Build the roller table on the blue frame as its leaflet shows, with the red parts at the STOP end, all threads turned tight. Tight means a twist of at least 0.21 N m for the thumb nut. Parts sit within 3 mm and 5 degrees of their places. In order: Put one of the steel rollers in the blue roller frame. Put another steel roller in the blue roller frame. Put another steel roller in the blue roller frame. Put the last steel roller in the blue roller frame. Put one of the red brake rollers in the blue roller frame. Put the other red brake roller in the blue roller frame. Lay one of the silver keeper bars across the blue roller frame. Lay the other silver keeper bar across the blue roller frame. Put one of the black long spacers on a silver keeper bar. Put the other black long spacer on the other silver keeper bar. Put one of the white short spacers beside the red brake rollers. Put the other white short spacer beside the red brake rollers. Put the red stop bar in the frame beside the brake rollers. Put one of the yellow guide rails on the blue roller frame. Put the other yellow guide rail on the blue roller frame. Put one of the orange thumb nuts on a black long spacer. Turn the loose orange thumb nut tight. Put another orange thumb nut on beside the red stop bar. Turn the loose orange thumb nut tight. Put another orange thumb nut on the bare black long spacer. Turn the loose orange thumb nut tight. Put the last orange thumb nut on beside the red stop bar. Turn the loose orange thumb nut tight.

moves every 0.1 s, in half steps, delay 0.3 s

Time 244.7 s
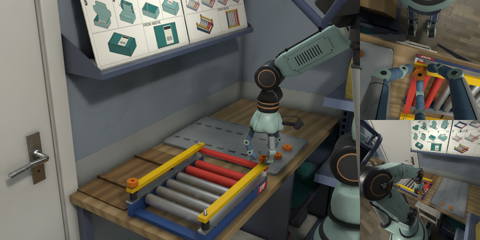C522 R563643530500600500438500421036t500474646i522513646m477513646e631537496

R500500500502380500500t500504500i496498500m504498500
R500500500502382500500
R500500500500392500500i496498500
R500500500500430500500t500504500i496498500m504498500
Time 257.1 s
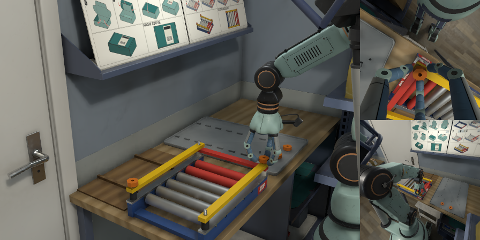C522 R563643530500600499467499406035t500475647i523513647m478513647e631537496

R500500500500382500500
R500500500500390500500i496498500m505497500
R500500500500430500500t500502499i499500500m502499499
Rt500505498i495497498m508498497
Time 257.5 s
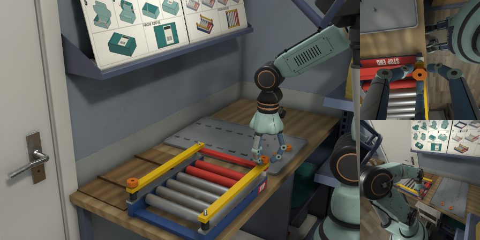C522 R563643530500600499552499415030t500477647i520512647m480511647e630537496

Rt500508496i491494495m512496494
Rt500507497i492495496m511496495
R502500500500508500500t500508496i491494495m513495494
R502498500500548500500t500513494i485491492m518492491
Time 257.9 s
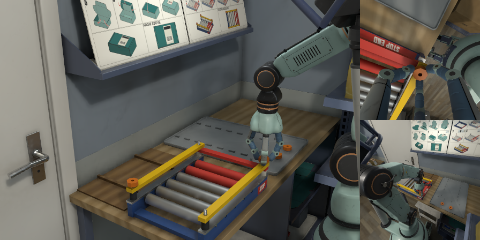C522 R563644530500600499576499435027t500479647i519511646m481510647e630537496

R502498500500594500500t500517492i481489489m522490487
R502498500500616500500t500519491i478488487m524488485
R502498500500618500500t500521489i475487484m526487483
R504498500500620500500t500521489i474486484m527486483
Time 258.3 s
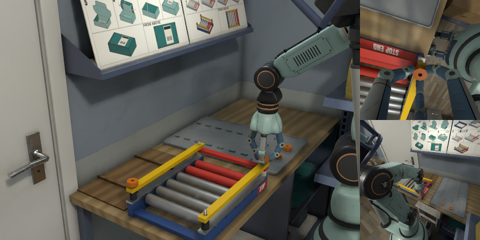C522 R563644530500600499548499412025t500480646i519510646m482510646e630537496

R504498500500620500500
R502498498500620500500
R502498498500620500500
R502498498500622500500
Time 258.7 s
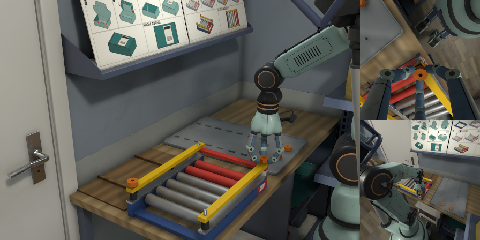C522 R563644530500600500473499404024t500481646i518510646m483510646e631537496

R502498498500622500500
R502498498498620500500
R500498498498618500500
R500498498500620500500
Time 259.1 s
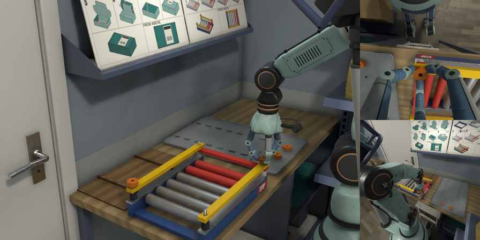C522 R563644530500600500404500472024t500481646i518510646m483510646e631537497

R500498498500622500500
R500498498500620500500
R498498498500620500500i472487483m526486483
R498498498500620502500
